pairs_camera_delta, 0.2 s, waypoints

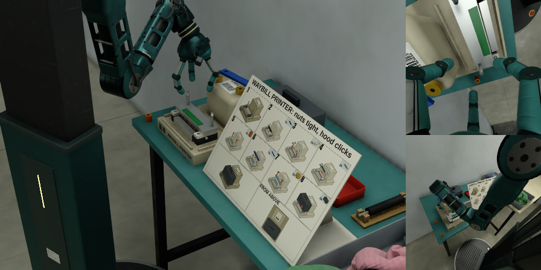R -24 -148 1736, 0 83 55, -93 -20 30, 76, tips 0 -46 152, 40 23 153, -41 23 152. Base. Camera 994, 0 -83 -55

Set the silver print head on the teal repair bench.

position x=+8 y=+32 z=-11 rotation rx=-0.2 ry=+4.0 rz=+2.7 grip=-1 thumb thumb_x=+0 thumb_y=+0 thumb_z=+0 index index_x=+0 index_y=+0 index_z=+0 middle middle_x=+0 middle_y=+0 middle_z=+0 | base forward=+0 left=+0 turn_left=+0.0
